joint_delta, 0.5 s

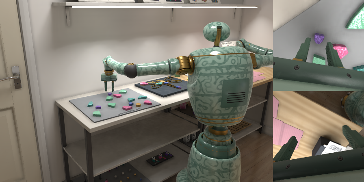R joints 73 84 -43 123 -133 133 109, 399 -401 152, 0 0 -100, -87 49 0, 110. L joints 67 80 -49 68 119 -111 -2, 451 647 53, 0 0 -100, -39 -92 0, 38. Torso joints 212. Base. Camera -1272 910 638, 91 -25 -32, -26 -97 0

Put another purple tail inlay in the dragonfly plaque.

L480496495496486534491500 B500500500
